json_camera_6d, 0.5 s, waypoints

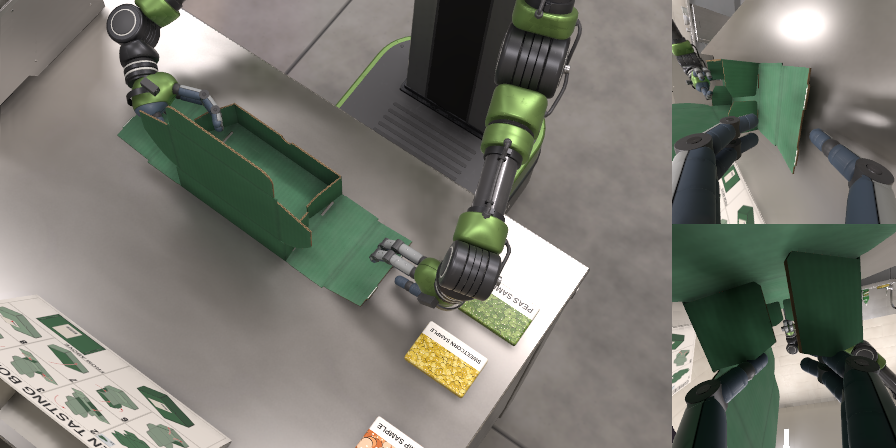R -225 -155 1894, 79 60 -15, 62 -76 19, 35, tips 0 -27 145, 12 25 147, -12 25 147. L 93 72 1820, -62 -19 76, 50 66 57, 56, tips 0 37 145, 12 -36 146, -12 -35 146. Base. Camera 1752, -1 -40 -92
{"right": {"position": [-0.225, -0.155, 1.894], "rotation": [0.001, 0.239, 0.971, 0.617, -0.764, 0.188], "gripper": 0.035, "thumb": [0.000, -0.027, 0.145], "index": [0.012, 0.025, 0.147], "middle": [-0.012, 0.025, 0.147]}, "left": {"position": [0.093, 0.072, 1.820], "rotation": [0.608, -0.730, 0.312, 0.496, 0.656, 0.568], "gripper": 0.056, "thumb": [0.000, 0.037, 0.145], "index": [0.012, -0.036, 0.146], "middle": [-0.012, -0.035, 0.146]}, "base": [0.000, 0.000, 0.000]}

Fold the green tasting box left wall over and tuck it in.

{"right": {"position": [-0.222, -0.151, 1.904], "rotation": [0.011, 0.231, 0.973, 0.614, -0.770, 0.176], "gripper": 0.043, "thumb": [0.000, -0.036, 0.147], "index": [0.012, 0.024, 0.147], "middle": [-0.012, 0.025, 0.146]}, "left": {"position": [0.075, 0.071, 1.843], "rotation": [0.608, -0.731, 0.310, 0.498, 0.655, 0.569], "gripper": 0.020, "thumb": [0.000, 0.019, 0.143], "index": [0.012, -0.020, 0.145], "middle": [-0.012, -0.020, 0.145]}, "base": [0.000, 0.000, 0.000]}
